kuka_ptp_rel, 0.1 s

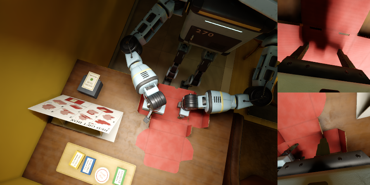R joints 87 28 -71 80 67 -92 44, 567 -171 128, 8 0 -100, 8 -100 0, 0. L joints 86 10 -94 79 -110 79 -14, 465 2 15, 0 0 -100, 100 7 0, 95. Torso joints 475. Base. Camera 753 -184 1074, -27 -10 -96, -35 94 0

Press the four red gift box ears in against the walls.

R: PTP_REL {A1 0.61, A2 -3.25, A3 -0.06, A4 -7.34, A5 -0.63, A6 1.79, A7 -3.74}
L: GRIP(95.9)
